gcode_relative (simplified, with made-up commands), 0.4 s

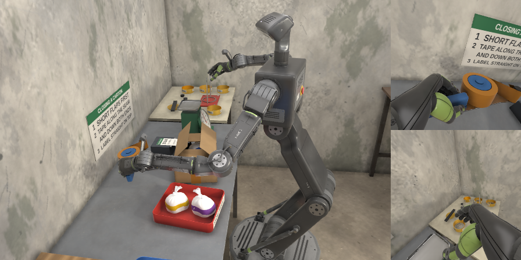R 500 -310 358, 68 31 -67, 51 -85 13, 80, tips 15 -1 124, 21 94 125, 4 94 125, -13 94 121, -27 93 108. L 567 449 161, 30 -67 -68, -91 -41 0, 15, tips 18 -27 124, 21 -58 126, 4 -57 125, -12 -64 120, -27 -53 109. Base. Camera -281 1436 959, 41 -79 -45, -90 -44 -5

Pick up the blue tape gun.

T1 G91 G1 X0.0 Y0.0 Z0.0 A0.0 B0.0 C0.0 S79.5
T2 G91 G1 X-8.6 Y16.4 Z86.3 A-6.8 B-3.4 C0.0 S0.9
